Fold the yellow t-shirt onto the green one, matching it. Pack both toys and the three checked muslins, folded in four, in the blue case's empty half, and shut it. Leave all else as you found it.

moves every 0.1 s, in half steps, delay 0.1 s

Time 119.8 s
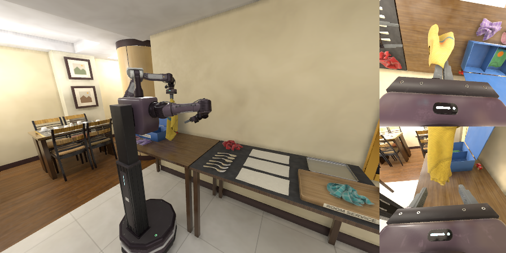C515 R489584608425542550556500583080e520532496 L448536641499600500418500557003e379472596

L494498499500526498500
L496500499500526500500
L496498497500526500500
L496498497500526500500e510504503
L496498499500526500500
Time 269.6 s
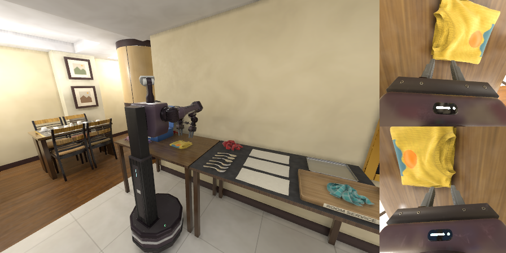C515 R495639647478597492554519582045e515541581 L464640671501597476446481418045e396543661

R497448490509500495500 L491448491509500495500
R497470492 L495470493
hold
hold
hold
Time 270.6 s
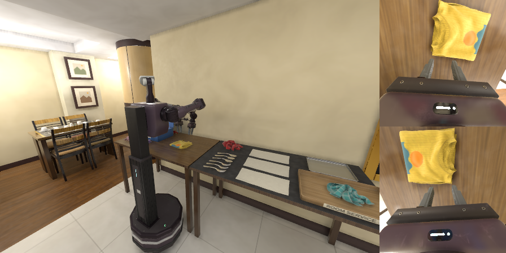C515 R495631646481598496555514582045e518537577 L463631670504598481445486417045e392539662

hold
hold
R500528500500500498500 L502528500
R500556502498500498500 L508556501502500502500
R501568504498500498500 L510568503
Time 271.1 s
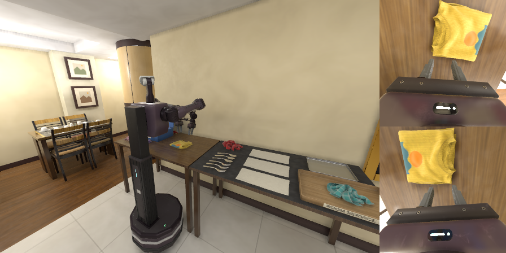C515 R495635646481598496555514582045e516540579 L463636670504598481446486417045e395543662

R503566505498500498500 L511566506502502502500
R500564502499498496500 L510564503
R500560502e476532525 L510560499504500501500
R498546500 L502546498
R498530498 L498532498
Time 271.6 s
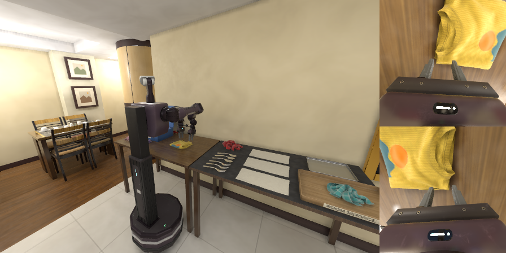C515 R496654647483598494554514583045e512549585 L467654671501598483445486418045e402553659

R498526498 L498524498500500500500
R500524498 L498524498
R500524498 L500524500
R498522498 L498524498
R498514498
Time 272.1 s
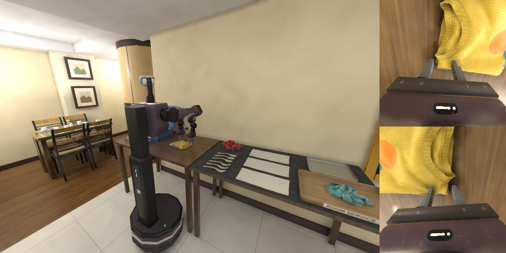C515 R496662648484598494555514583045e511554586 L467662671501598482445486418045e404558657

L496502497
hold
hold
R498500498500500500493 L498502498502500500493
R498502498502500498485 L498502498502500500485
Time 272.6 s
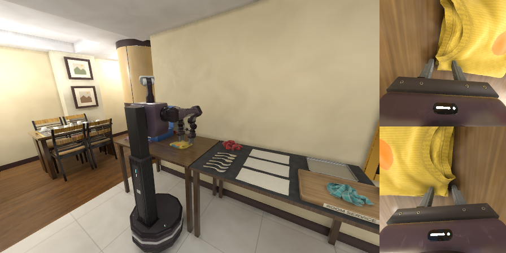C515 R496662648484599494555514583045e511555586 L467662671501598483445486418045e404558657

L498502498502500498500
R498502498502500498479 L498502498502500498479
hold
R500502498500500500483 L498502500502500498490
L498504500502500498490
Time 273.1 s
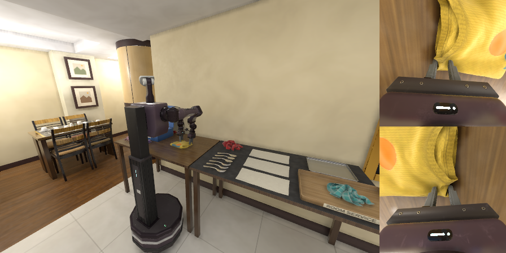C515 R496662647485599496555512583019e511555585 L467662671502599484445488417024e403558658

R500504498502500498491 L498504500502500498490
R502504498502500498491 L498506498502500498495
R502504498502500498500 L498506498
R500506498500500498495 L498508498500500500494
R500504498500500498495 L498508498500500500494
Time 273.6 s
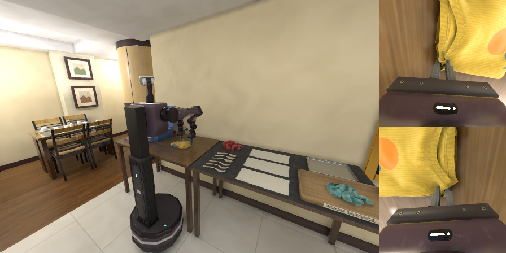C515 R496662647485599497555511583006e512554585 L467662671503599485445489417007e402557658

hold
hold
hold
R500506498500500500490
hold
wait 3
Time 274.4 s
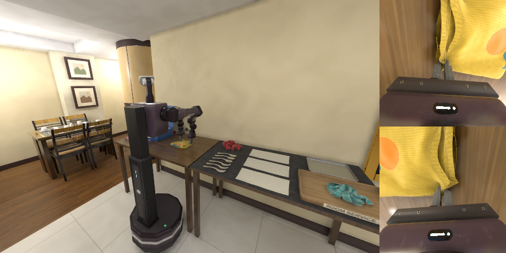C515 R496662648485599497555510583005e512554585 L467662671503599485445489417007e403557658

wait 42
R499492496 L498496498
R497480495500502498500 L496484497502500498500
R497472495502502498500 L495476495
R497468494502500498500 L495468493502500498500
R497466494502498498500 L495466493504500499490
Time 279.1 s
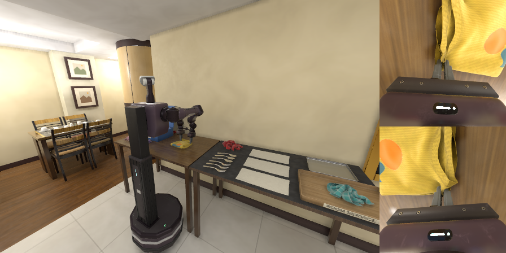C515 R496658647486599498555509583005e515551583 L466658671504599486445490417006e399554660

R495468493502500498500 L495466493e496474499
R497468495502500498500 L495470493e497478504
R499472496e498484500 L497472495500500498500
R498482498 L496482497
hold
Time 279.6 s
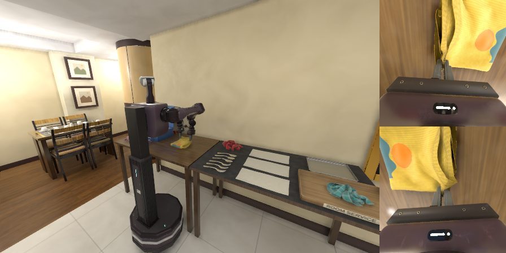C515 R495650647487599500555507583005e516546581 L466650670505599488445493417005e396547661

hold
hold
hold
L499498496502500500500
hold
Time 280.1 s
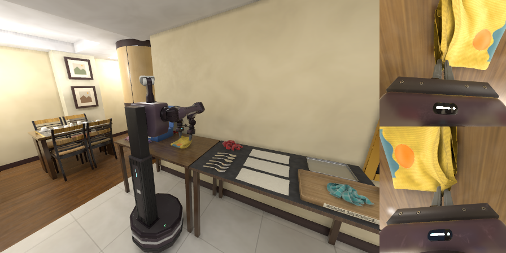C515 R495650646487599500555507583005e516546581 L466650670505599488445493417005e396548661

hold
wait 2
L498500500
L500500500
R498500500
hold
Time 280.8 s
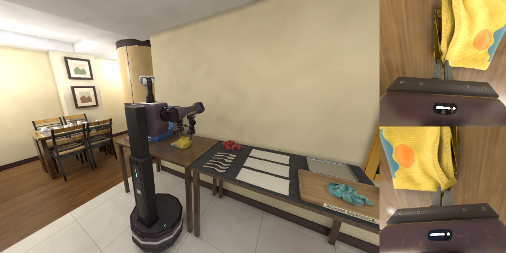C515 R495650647487599500555507583005e516546581 L466650670505599489445493417005e396548661

hold
hold
R493474489504500499500 L491476489502500498500
R488450482506500497500 L485450480505500497500
R485440478505500497500 L481440475505500497500
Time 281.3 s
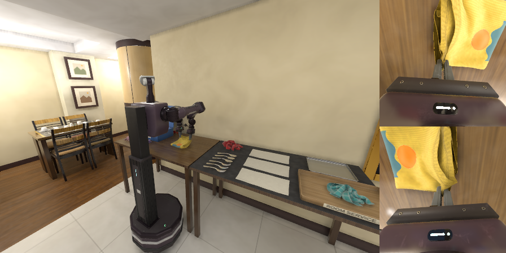C515 R494645645488599502555505583005e519543578 L464645668506599491445496417005e392544663

R485442478505500497500 L481442475504500499500
R486444482505500497500 L483444477504500499500
R489446480505500497500 L485446478505500497500
R485446480505500497500e507468479 L483446477505500497500
R483448477505500497500e505470480 L483448476505500497500
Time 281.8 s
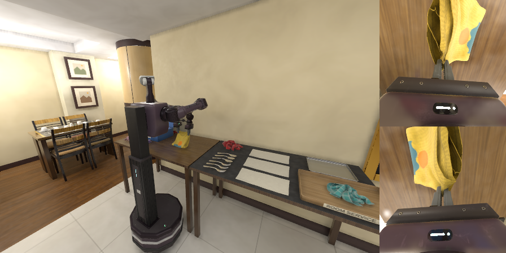C515 R490629640492599507555499583005e522534570 L460629662509599495445501417005e382537664

R485448478505500497500e505472480 L483448474505500497500
R485448478505500497500 L483448474
R487450478504500499500 L483448476504502499500
R485450478504500499500 L483450476505502497500
R485448478505500497500 L483450476505500497500e484460488
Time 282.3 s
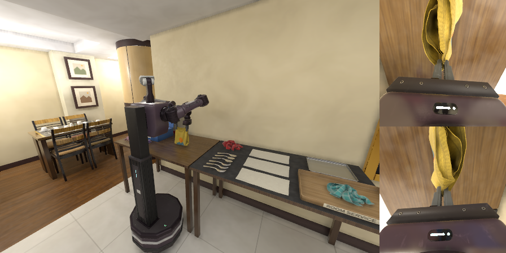C515 R486615634495599511555494583005e524527563 L455615656512599499445506417005e375530663

R485448480505500497500 L483450476505500497500e484454484
R490446485505500497500 L488444482505500497500e485466488
R495442491505500497500e490460485 L495442491505500497500e490462485
R499442496505500497500e482450481 L497442495506500497500e493454479
R499442496505500497500e486460482 L497442495506500497500e491460479
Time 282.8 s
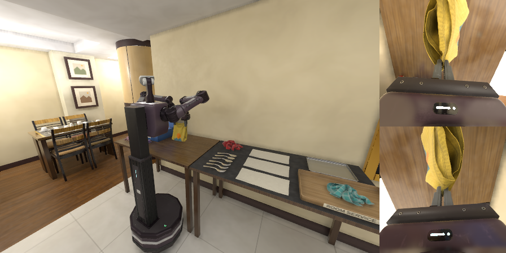C515 R484600631498599516555488582005e522517557 L453600652516599504445512417005e370517659

R497442495506498497500e486466482 L497440494505500497500e489456476
R497442495507500495500e483458479 L497440494505500497500e489458474
R497440494505500495500e481462479 L497442494506500497500e489468478
R497440495505500497500e484470482 L497442494506500497500e489468476
R496442497506500497500e481464477 L497442495505500497500e488462470
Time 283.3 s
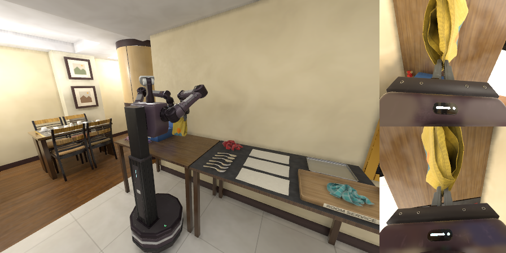C515 R483583630501598520554482582005e518507551 L452584651519598509446518418005e365507652

R499446496506500497500e479464477 L497446495505500497500e489468474
R499466496 L497466495
L498488498
R500500500
hold
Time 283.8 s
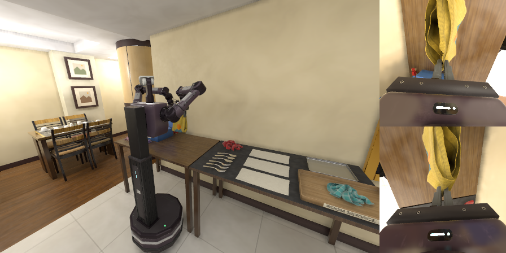C515 R483576630503597523554479581005e515502547 L452576651520597511446520418005e363502648

hold
hold
R497496495 L497496494
hold
R498498498
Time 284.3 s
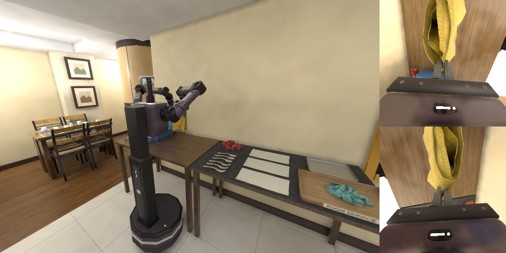C515 R483576630503597523554479581005e515502547 L452576650520597511446521418005e363502648

hold
hold
hold
hold
hold
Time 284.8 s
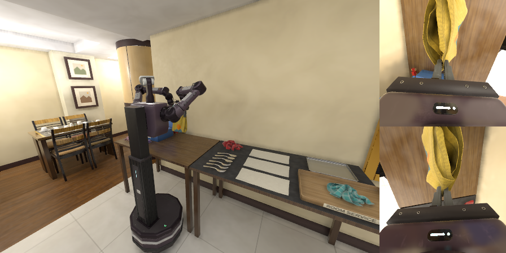C515 R483576630503597523554479581005e515502547 L452576650520597511446520418005e363502648

hold
B500503501
B501509502
B502516502
B502522503
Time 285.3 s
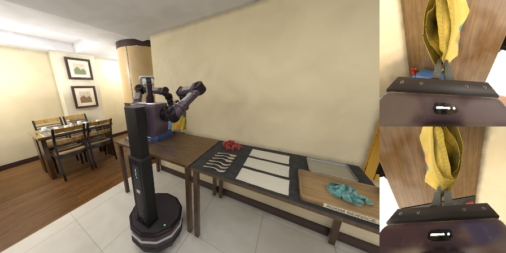C515 R480576632502597523554479582005e513502550 L449576652520597511446520418005e360502651

B502529505
R492498501500500498500 B503535506
R494498499 B503540507
B504545508
B504549509
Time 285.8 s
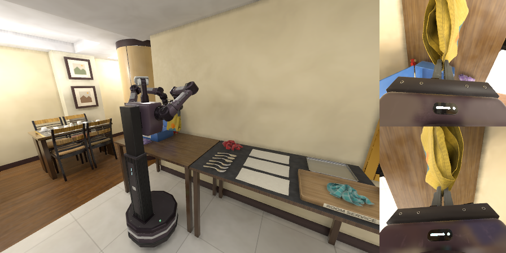C515 R461576647502597523552479583005e496502566 L430576666520597512448520417005e341502662

B504553509
B505557510
B505560510
R496498499 B505562510
B505564511
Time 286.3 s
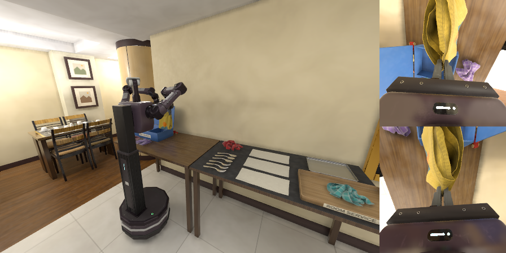C515 R432576669501597523549479585005e470502589 L400576687519597512452520415005e311502679

B505564511
B505564511
B505563511
L501498496502500500500 B505562511
B505561511
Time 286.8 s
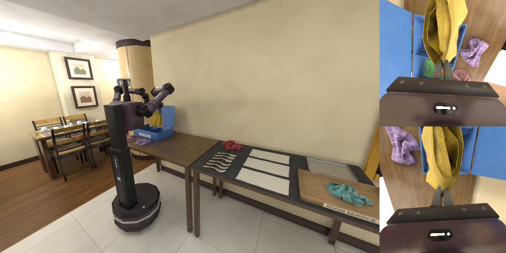C515 R398576692500597523545479587005e440502613 L365576709519597513455521413005e277502697

B505558510
B505554509
B504550508
B504545508
B503540507
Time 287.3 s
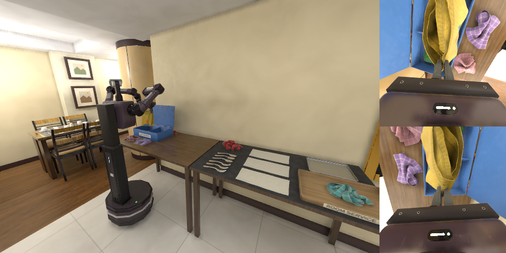C515 R369576710500597523542479588005e414502633 L336576726518597514458521412005e249502711

B503535506
B503529505
B502523504
B501517503
B501510502
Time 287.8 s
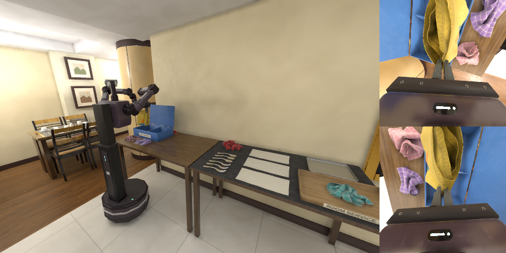C515 R355576719499597523540479589005e401502642 L321576734518597515460521411005e234502717

hold
hold
hold
hold
hold
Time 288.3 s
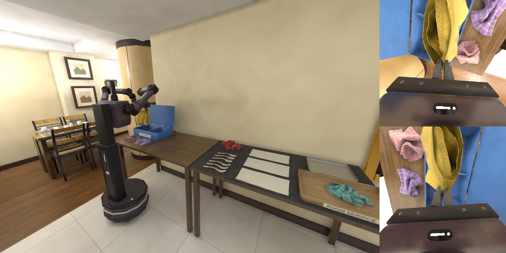C515 R355576719499597523540479589005e400502643 L321576734518597515460521411005e233502718

hold
hold
hold
R492506511500504500500 L494506515500504500500
R482514526500508500500 L487514535498508500500
